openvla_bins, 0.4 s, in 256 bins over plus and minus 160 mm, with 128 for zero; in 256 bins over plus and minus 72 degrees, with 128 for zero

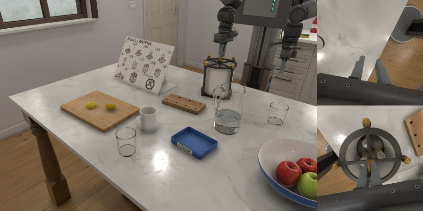R 356 -287 1315, 1 88 48, -81 29 -51, 7. L 663 -190 1251, 1 87 49, 54 -42 73, 28. Base. Camera 622, 0 -87 -48

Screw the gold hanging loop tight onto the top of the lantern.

128 128 128 128 201 168 0 128 128 128 128 128 128 65 128 128 128
